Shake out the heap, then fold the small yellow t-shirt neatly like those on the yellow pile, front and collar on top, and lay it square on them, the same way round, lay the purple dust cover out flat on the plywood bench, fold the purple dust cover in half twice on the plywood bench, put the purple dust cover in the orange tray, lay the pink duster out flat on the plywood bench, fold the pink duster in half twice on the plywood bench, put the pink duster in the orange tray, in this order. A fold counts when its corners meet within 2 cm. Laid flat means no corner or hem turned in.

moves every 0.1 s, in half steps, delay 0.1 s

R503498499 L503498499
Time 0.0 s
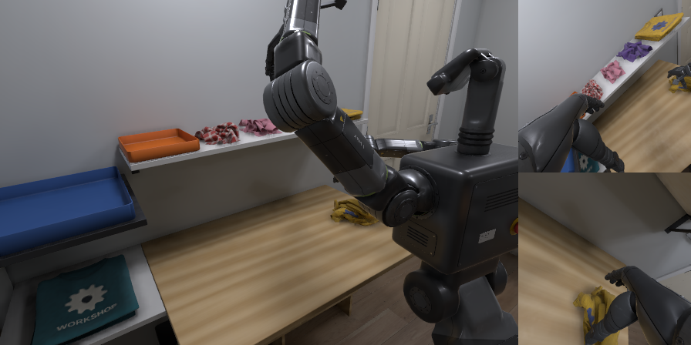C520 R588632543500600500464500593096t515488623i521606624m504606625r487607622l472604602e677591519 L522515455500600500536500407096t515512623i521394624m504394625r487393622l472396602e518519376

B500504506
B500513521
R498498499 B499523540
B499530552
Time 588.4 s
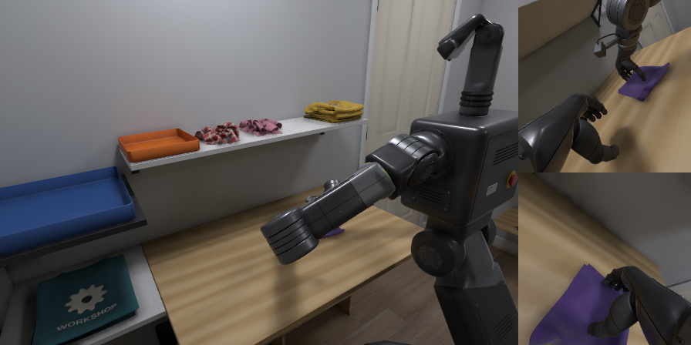C520 R558675537500600500465500594078t515500624i521593625m504593625r487594622l473593608e646621513 L522661490502594535493535406060t515491624i521416625m504415625r488416622l472413609e514588382

L501498498
hold
hold
hold
R502504501
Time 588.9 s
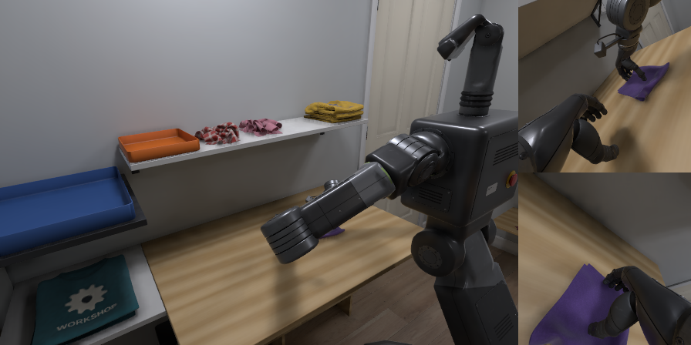C520 R558675537500600500465500594078t515500624i521593625m504593625r487594622l473593608e646621513 L522661490502594534493535406060t515491624i521416625m504415625r488416622l472413609e514588382

R502512501
R503518499
R501516498
R503514499
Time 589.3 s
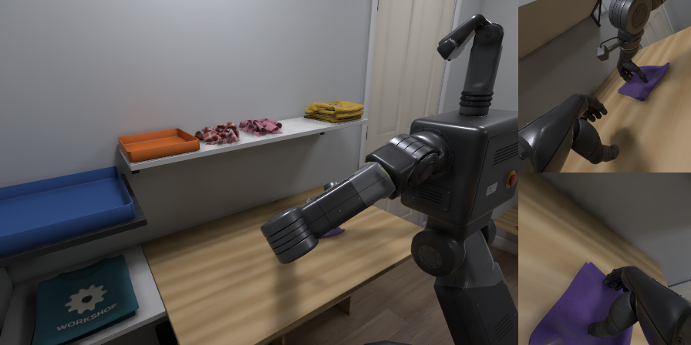C520 R558677537500600500465500594078t515500624i521593625m504593625r487594622l473593608e646621512 L522661490502594534493534406060t515491624i521416625m504415625r488416622l472413609e514588382

R500510500
R502508501
hold
hold
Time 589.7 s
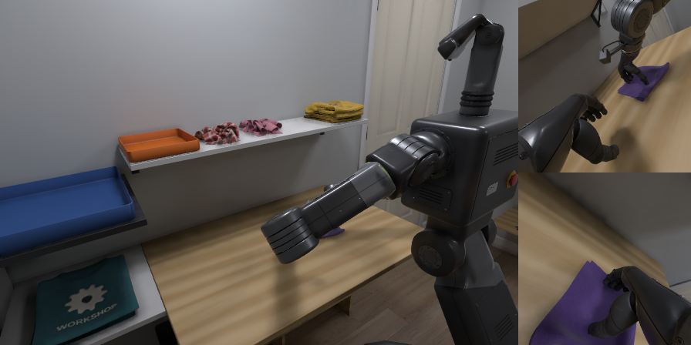C520 R557679537500600501465499594078t515500624i521593625m503593625r487594622l473593608e645621511 L522661489502594534493535406060t515491624i521416625m504415625r488416622l472413609e514588382

R504504500i499501500m501501501
R504502500498496499500
R506502501498490499500
R508504502498482499500
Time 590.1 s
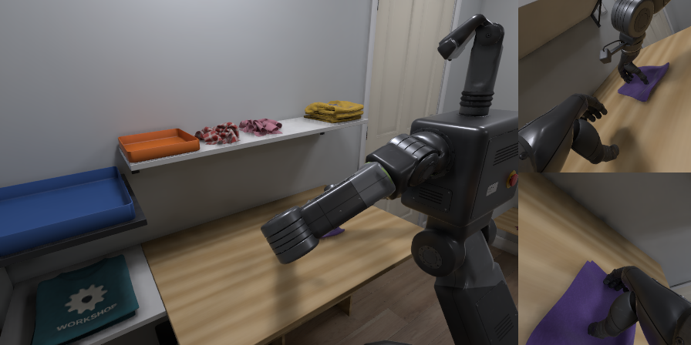C520 R558679537500600501464499593079t515500624i521593625m504593625r487594622l473593608e646622511 L522661489502594534493535406060t515491624i521416625m504415625r488416622l472413609e514588382

R510504504497476501500
R511502505497472501500m501501501
R511502505498472499500i501500501
R509502505498474499500i501500500
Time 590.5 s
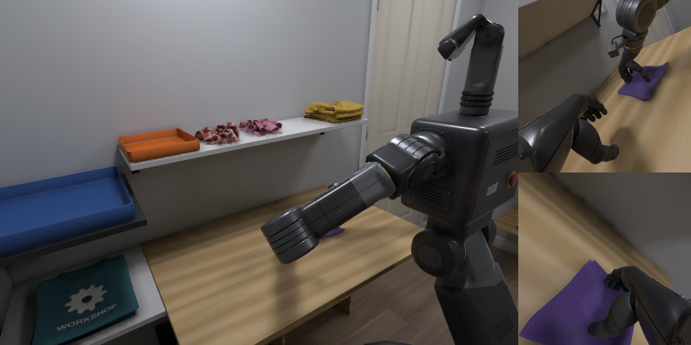C520 R559679538500600501449499586078t515500624i520594625m504593625r487594622l473593608e651622514 L522661490502594534493535406060t515491624i521416625m504415625r488416622l472413609e514588382

R509504505498474499500
R510502504497472501500i500499500
R510502504498472499500m501502500
R510502504498472499500
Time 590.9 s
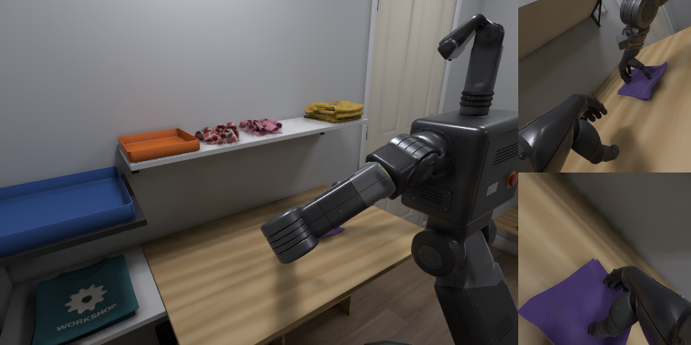C520 R560679538500600501434499575078t515500624i521594625m504593626r487594622l473594608e655621518 L522661489502594535493535406060t515491624i521416625m504415625r488416622l472413609e513588382

R510502504498474499500m501502500
R510502504497474501500
R510502504497474501500
R508502502498476499500
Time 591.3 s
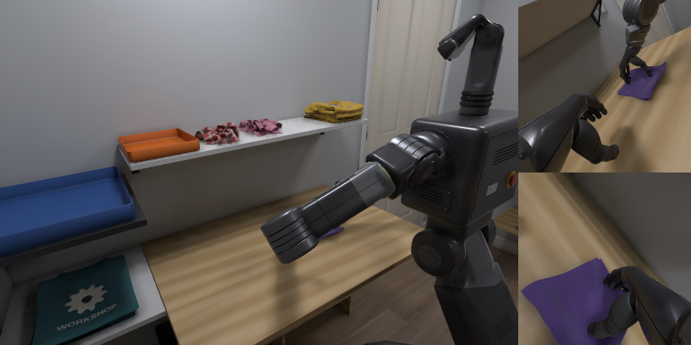C520 R562679539500600501421499562079t515500624i521593626m504593625r487594622l473594608e659620521 L522661490502594534493535406060t515491624i521416625m504415625r488416622l472413609e513588382

R506502501498482499500
R504502500498488499500m500501501
hold
hold
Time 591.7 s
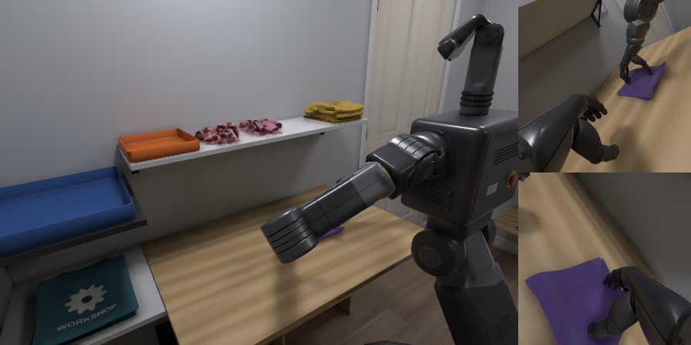C520 R562679540500600501415500553079t515500624i521593626m504594625r487594622l473594608e661618524 L522661490502594534493535406060t515491624i521416625m504415625r488416622l472413609e513588382

hold
R504504500500500500500m500501500
R504504500501500503500
hold
R504504500501500503500
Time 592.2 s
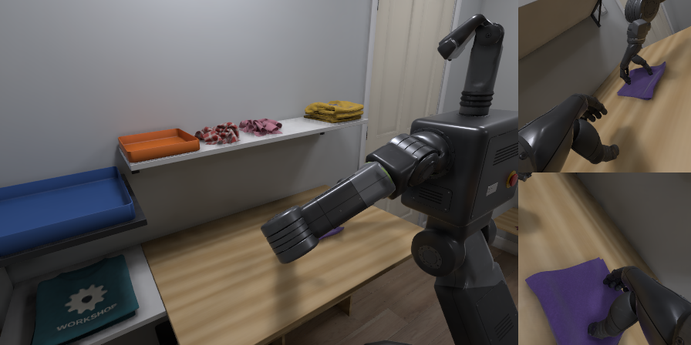C520 R562679540499600501415498553079t515500624i521593626m504594625r487594622l473594608e662618524 L522661490502594534493535406060t515491624i521416625m504415625r488416622l472413609e513588382

hold
R504506500
R504506500498494499500
R506504501500488500500m501500500
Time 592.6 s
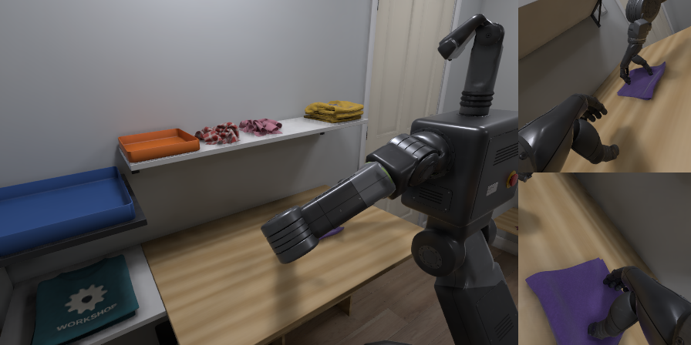C520 R562679540498600502415497552079t515500624i521593626m504594625r487594622l473594608e663619524 L522661489502594534493535406060t515491624i521416625m504415625r488416622l472413609e513588382

R508504502500480500500m501500500
R511504502500476500500
R511506505500472500500
R511506505500470500500t498501500m500499500
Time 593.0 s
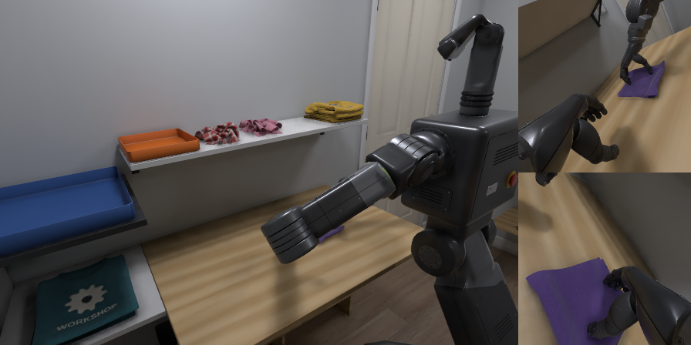C520 R563679540498600501408497540079t516500624i521593626m504594625r487594622l473594608e664617526 L522661490502594534493535406060t515491624i521416625m504415625r488416622l472413609e514588382

R510506504500470500500
R511504505500472500500t497500500
R511504505500472500500
R511506505500472500500t496500500
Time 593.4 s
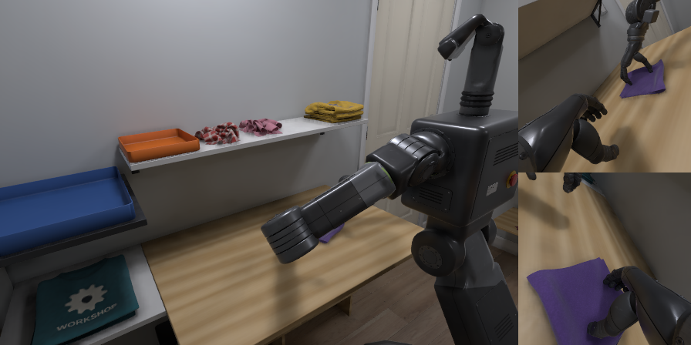C520 R564679540498600501402498521078t516500624i521593626m504594625r487594622l473594608e665613530 L522661489502594534493535406060t515491624i521416625m504415625r488416622l472413609e514588382

R510506504500474500500m500499500
R510504504500478500500
R508504502500486500500
hold
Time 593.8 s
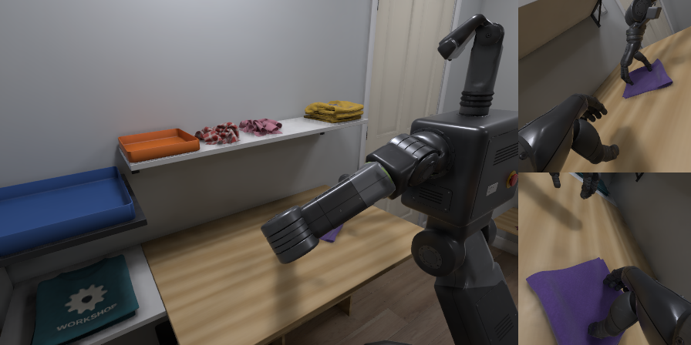C520 R565679540498600500400498504078t515500625i521593626m504593625r487594622l473594608e664609533 L522661490502594534493535406060t515491624i521416625m504415625r488416622l472413609e514588382

hold
hold
R506504501500496500500
R507504500500490500500
R509504501500482500500
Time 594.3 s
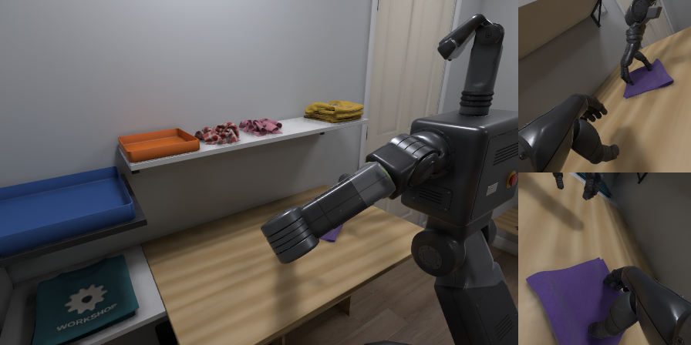C520 R565679540498600500400498503078t515500625i521593626m504593625r487594622l473594608e664609533 L522661490502594534493535406060t515491624i521416625m504415625r488416622l472413609e513588382

R511504502500476500500
R512504500500472500500
R513506498500468500500
R513504498500468500500t499500499
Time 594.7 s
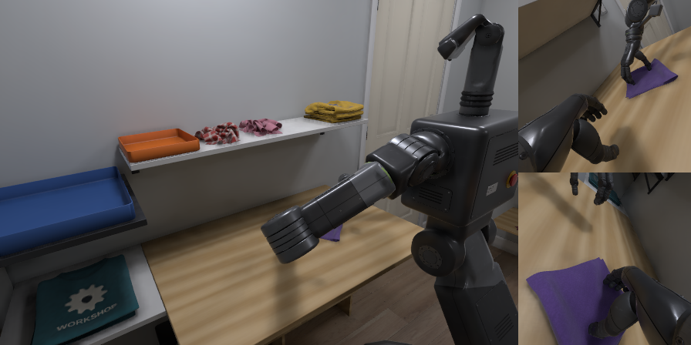C520 R566679540498600500401498488078t514501625i521593626m504593625r487594622l473594608e664608534 L522661490502594534493535406060t515491624i521416625m504415625r488416622l472413609e513588382

R512504500499468502500m500500501
R510504499499468502500
R510504499500468500500t499499500
R511504497500468500500
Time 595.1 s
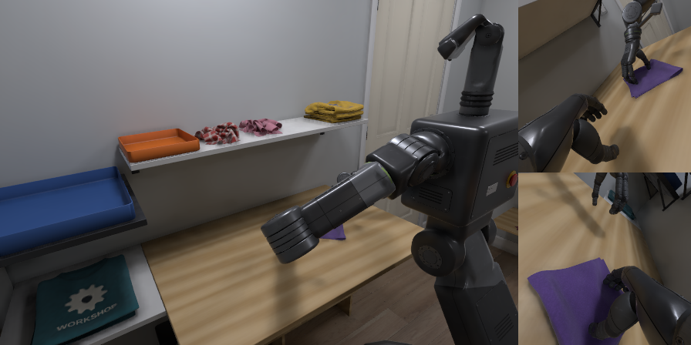C520 R567679540497600500406497467078t515501624i521593626m504594626r487594622l473594608e662608533 L522661490502594534493535406060t515491624i521416625m504415625r488416622l472413609e513588382

R511502497498468499500m501499500
R511504497498468499500
R510504499500468500500
R511502497500468500500t500499500
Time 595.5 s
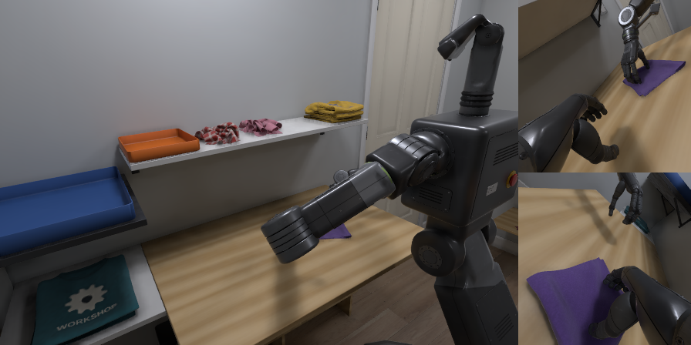C520 R568679540498600499415497447078t514500624i521593626m504593625r487594622l473594607e658607532 L522661490502594534493535406060t515491624i521416625m504415625r488416622l472413609e513588382

R510502499500468500500
R510504499500468500500
R511502497498468499500
R511502497498468499500t499500501m501500500
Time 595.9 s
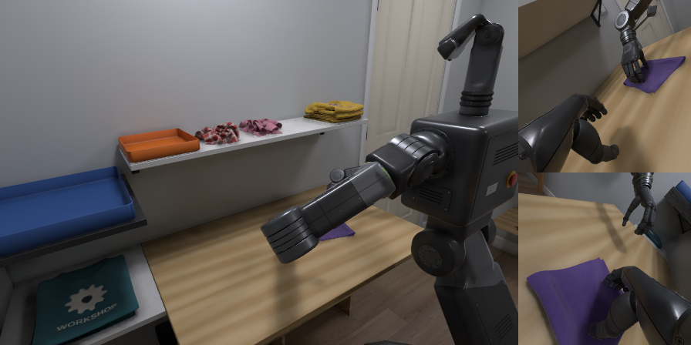C520 R570679539498600499429497430078t516500624i521593626m504593625r487594622l473594607e652606531 L522661490502594534493534406060t515491624i521416625m504415625r488416622l472413609e514588382

R510502499500468500500
R508502498500470500500
R508504498500476500500t498501500m500501500
R507504500500484500500t499502500i500499500m500499500r500495500l500497501
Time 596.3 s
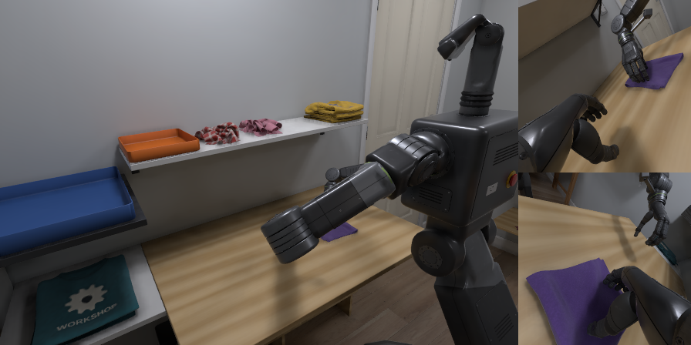C520 R571679539498600498445498416078t516500625i521593626m505593625r487594622l473594607e645604529 L522661490502594534493535406060t515491624i521416625m504415625r488416622l472413609e514588382

Rt499508500i500496500m500498500r500494500l500496501
Rt499514501i500493501m500496500
Rt499512500m500495500r500497500l499500500
Rt499507500i500497500r500497500l499501500
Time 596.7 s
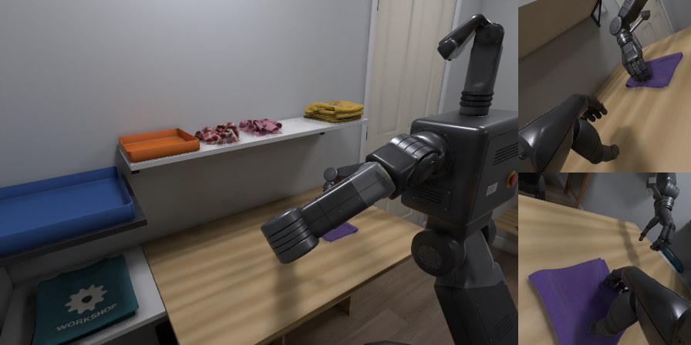C520 R571679539499600499451498413073t516503625i521590626m504592625r487589622l473587610e642603528 L522661490502594534493535406060t515491624i521416625m504415625r488416622l472413609e513588382

Rt500503500i500501499m500498500l499501499
Rt500501500i500500499m500498500r500496500l500499499
Rl500498499
Rt499501500
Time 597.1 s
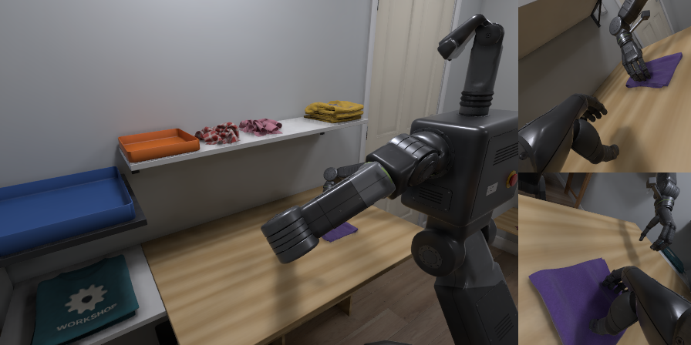C520 R571679539499600499451498413067t516506625i521587626m504589625r487586622l473586609e642603528 L522661490502594534493535406060t515491624i521416625m504415625r488416622l472413609e513588382

Ri500501500
Rt499499500i500503500m500501500r500503500l500503500
R504504498500500500500t500496500i500506500m500504500r500508500l500505500
Rt500494499i500506500m500506500r500511500l500507499
Rt499494499m500506500l500507498
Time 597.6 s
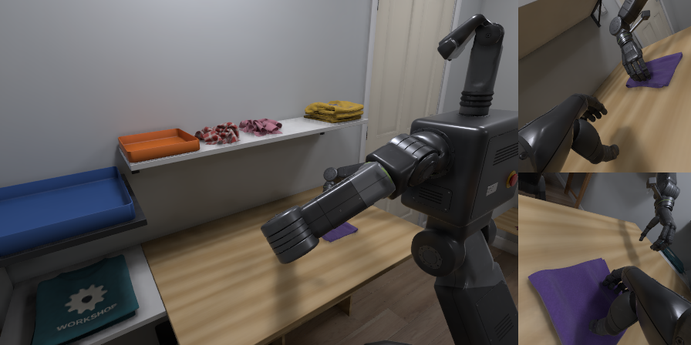C520 R571679539499600499451499413070t515505625i521590625m504589625r487587622l473589609e642603528 L522661490502594534493535406060t515491624i521416625m504415625r488416622l472413609e514588382

Rt499494499i500502500m500505500
Rm500504501
Rt500496500m499504501
hold
hold
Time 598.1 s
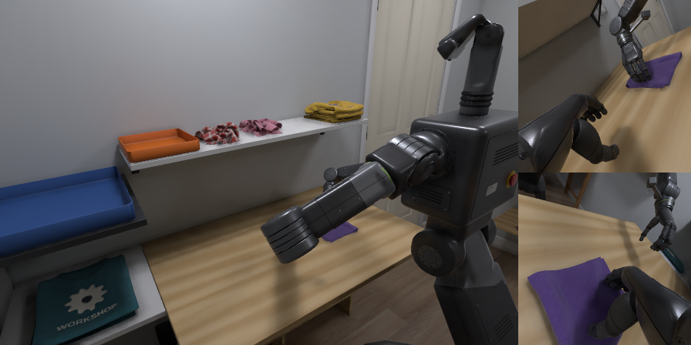C520 R571679539499600499451498413080t515499624i521594626m504594625r487595622l472595607e643603528 L522661490502594534493534406060t515491624i521416625m504415625r488416622l472413609e514588382

Rm500504500
B499500500
hold
B499500500
B499500500
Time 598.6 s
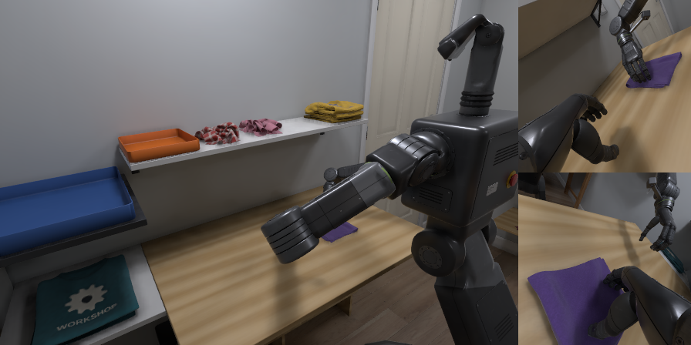C520 R571679539498600499451498413081t514499624i521594626m504595625r487595622l472595607e643603528 L522661489502594534493534406060t515491624i521416625m504415625r488416622l472413609e514588382

Rt501499500 B498500500
B498500500
B497500500
B496500500
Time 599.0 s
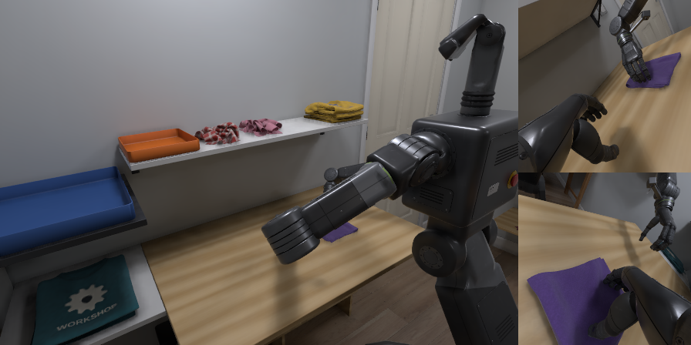C520 R572679538498600499451498413081t514498624i521594626m504595625r487595622l472595607e643603527 L522661489502594534493534406060t515491624i521416625m504415625r488416622l472413609e514588381

Rt502500500m501503501 B496500500
B496500500
Rt503500500 B495500500
Rm501502500 B494500500
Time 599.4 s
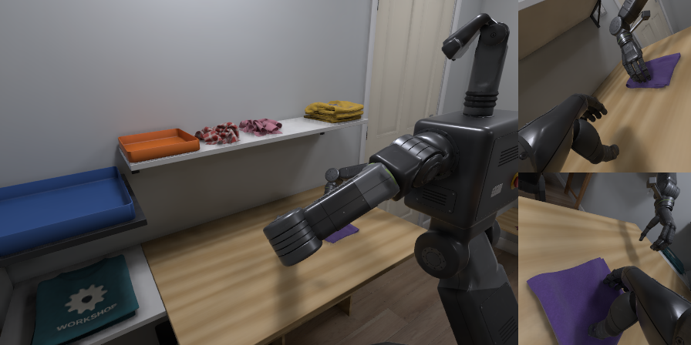C520 R573679537498600499451498413081t514499624i521594626m504595626r487595622l472595607e644603526 L523661487502594534493534406060t515491624i521416625m504415625r488416622l472413609e515588380

B494500500
Rt502500500 B493500500
B492500500
Rm500501500 B492500500
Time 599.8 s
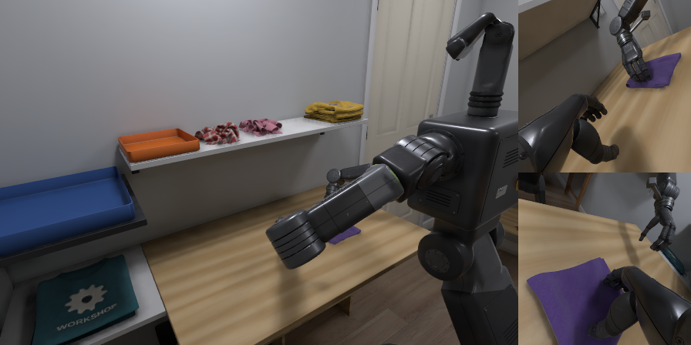C520 R574679534498600499451498413081t515499624i521594626m504595625r487595622l472595607e645603523 L524661485502594534493534406060t515491624i521416625m504415625r488416622l472413609e516588378

B492500500
B491500500
B491500500
B490500500
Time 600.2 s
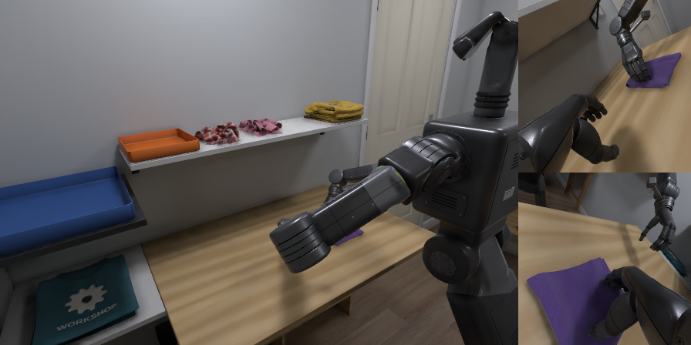C520 R576679531498600499451498413081t515498624i521594626m504595625r487595622l472595607e647603520 L526661482502594534493534406060t515491624i521416625m504415625r488416622l472413609e518588375

B490500500
Rt501501501 B490500500
B490500500
Rt501501500m501501501 B489500500
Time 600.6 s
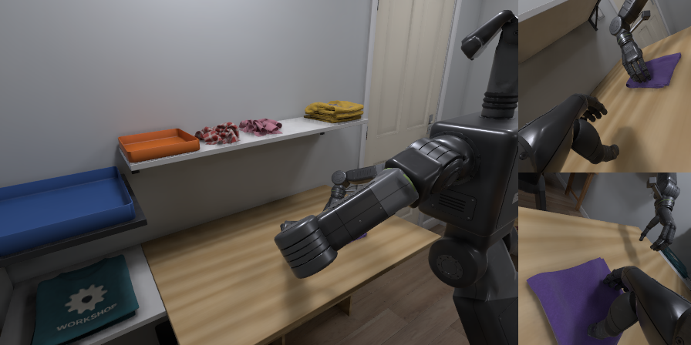C520 R578679528498600499451498413081t515498625i521594626m504595625r487595622l472595607e649603517 L528661478502594534493535406060t515491624i521416625m504415625r488416622l472413609e520588371

Rt502502500 B489500500
Rt501503500i500499500m500499500r500495500l500496502 B489500500
Rt500508501i500495500m500497500r500493500l500495502 B489500500
Rt500509501m500496500l500495502 B488500500
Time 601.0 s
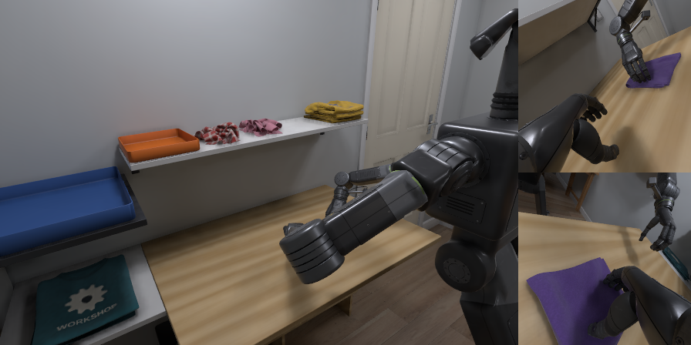C520 R580679524498600499451498413079t515500624i521593626m504594625r487592622l472593608e651603513 L531661474502594534493534406060t515491624i521416625m504415625r488416622l472413609e522588367

Rt501506501r500496500l500497501 B488500500
Rt502503500l500497501 B489500500
Rr500498500 B489500500
Rt502500500r500498500 B489500499
